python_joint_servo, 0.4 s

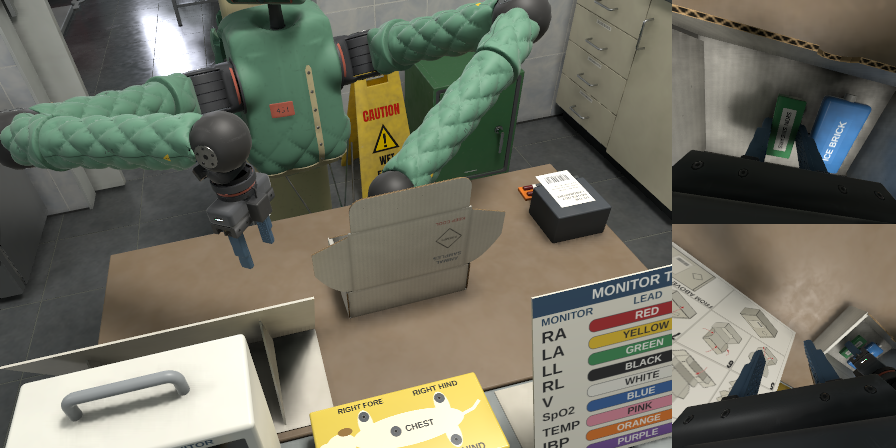R joints 117 46 -98 95 108 -94 5, 807 -249 213, 8 5 -100, -69 72 -2, 55. L joints 119 22 -120 96 115 -70 57, 790 9 17, 0 0 -100, 10 99 0, 33. Torso joints 443. Base. Camera 1475 -290 832, -72 20 -67, 34 94 -8
right.servo_j([2.047, 0.801, -1.717, 1.653, 1.883, -1.643, 0.085])
right.gripper.move(0.055)
left.servo_j([2.073, 0.388, -2.097, 1.681, 2.010, -1.229, 0.993])
left.gripper.move(0.033)
torso.move(0.443)
base.move(0.000, 0.000, 0.000)

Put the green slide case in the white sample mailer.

left.servo_j([2.072, 0.389, -2.098, 1.681, 2.010, -1.230, 0.992])
left.gripper.move(0.050)
